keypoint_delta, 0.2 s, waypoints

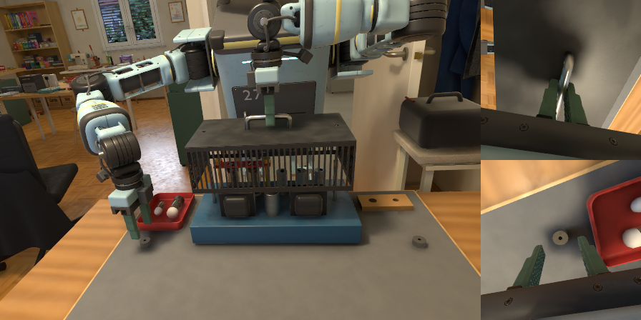R -289 441 627, 0 100 0, 21 0 98, 50. L 50 214 690, 0 100 0, -11 0 -99, 11. Base. Camera 691, -4 41 91, 100 9 0

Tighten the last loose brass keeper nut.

R500500500 L501537500501499512498499490 B500500500
